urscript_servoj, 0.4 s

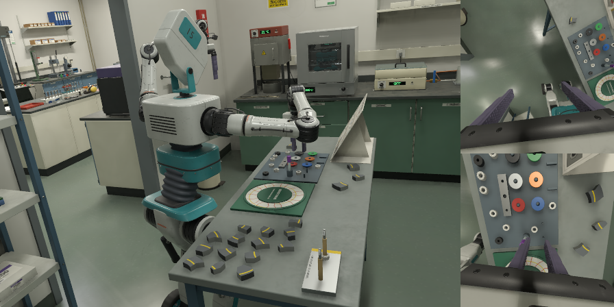R joints 73 63 -60 109 -92 107 35, 424 -327 961, -1 -1 -100, 14 -99 0, 38. L joints 157 24 -137 66 -35 108 -155, 438 243 1277, 0 0 -100, 0 -100 0, 128. Torso joints 345. Base. Camera -937 -1218 1519, 68 66 -32, 67 -73 -10
servoj([1.2777, 1.0978, -1.0423, 1.8970, -1.6133, 1.8717, 0.6171]) # right
rq_move(180) # right
servoj([2.7326, 0.4114, -2.3936, 1.1525, -0.6030, 1.8782, -2.7010]) # left
rq_move(0) # left
set_torso([0.345])
set_base([0.000, 0.000, 0.0000])

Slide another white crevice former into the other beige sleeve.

servoj([1.1748, 1.0710, -1.0892, 1.8889, -1.7043, 1.7476, 0.7119]) # right
servoj([2.7315, 0.4118, -2.3936, 1.1515, -0.6024, 1.8786, -2.7012]) # left
set_base([0.000, 0.000, 0.0004])
